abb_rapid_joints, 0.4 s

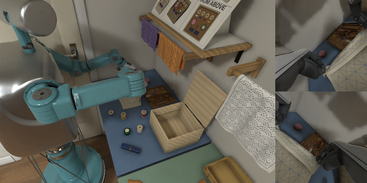R joints 99 12 -118 88 -130 67 -74, 570 -53 81, 1 0 -100, 98 -20 1, 0, tips 14 50 120, 22 51 124, 5 55 125. L joints 44 13 -27 85 18 -75 14, 613 148 69, 1 0 -100, -98 21 -1, 0, tips 15 -46 122, 21 -55 125, 5 -51 123. Torso joints 277. Base. Camera 119 -704 807, 41 63 -67, 85 -53 2
T_ROB_R: MoveAbsJ [99.3,11.9,-118.0,88.1,-129.7,66.8,-74.1], vmax, fine, tool0;
T_ROB_R: g_MoveTo 0.0;
T_ROB_R: Set_thumb [14.2,50.0,120.0];
T_ROB_R: Set_index [22.4,51.3,123.7];
T_ROB_R: Set_middle [5.2,54.9,124.8];
T_ROB_L: MoveAbsJ [43.9,12.7,-26.8,85.0,17.6,-74.9,14.1], vmax, fine, tool0;
T_ROB_L: g_MoveTo 0.0;
T_ROB_L: Set_thumb [14.8,-45.9,122.1];
T_ROB_L: Set_index [20.6,-55.1,125.0];
T_ROB_L: Set_middle [5.3,-51.0,123.1];
Set_torso [276.6];
Set_base [0.0,0.0,0.0];

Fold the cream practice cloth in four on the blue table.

T_ROB_R: MoveAbsJ [98.8,12.0,-118.0,87.1,-129.6,65.9,-74.6], vmax, fine, tool0;
T_ROB_R: Set_thumb [19.2,74.2,105.2];
T_ROB_R: Set_index [19.5,32.4,113.6];
T_ROB_R: Set_middle [5.1,43.3,118.5];
T_ROB_L: MoveAbsJ [44.3,12.3,-26.7,83.5,17.9,-74.1,13.7], vmax, fine, tool0;
T_ROB_L: Set_thumb [20.1,-75.3,105.0];
T_ROB_L: Set_index [19.7,-31.3,112.9];
T_ROB_L: Set_middle [5.2,-43.6,119.3];
Set_base [0.0,-0.1,0.0];
